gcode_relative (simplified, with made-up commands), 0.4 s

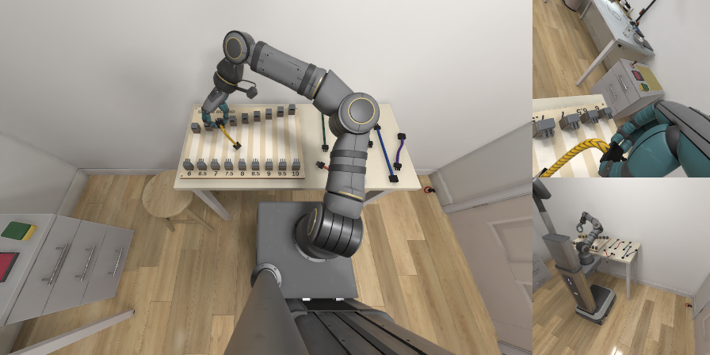R 394 309 966, 0 0 -100, -46 89 0, 21, tips 13 21 104, 17 55 105, 3 55 105. Base. Head 0 66. Camera 0 159 1414, 41 0 -91, 0 -100 0

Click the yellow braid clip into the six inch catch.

G91 G1 X-7.9 Y19.0 Z-16.3 A-0.1 B0.1 C14.2 S6.2
